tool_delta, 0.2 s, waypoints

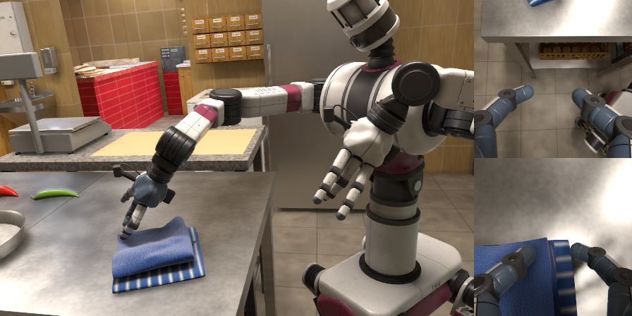R -299 426 806, -61 79 -7, -18 -5 98, 37, tips 0 -28 145, 23 102 129, 0 26 147, -23 103 129. L 153 297 662, -55 82 17, 28 0 96, 40, tips 0 30 145, 23 -102 129, 0 -28 146, -23 -102 129. Camera 446, -3 32 95, 100 8 0

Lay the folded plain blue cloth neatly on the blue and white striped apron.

R512502485500500500499t500500501i500500500m500500500r500500500 L500500500500500500501t500501500i500500500m500500500r500499500
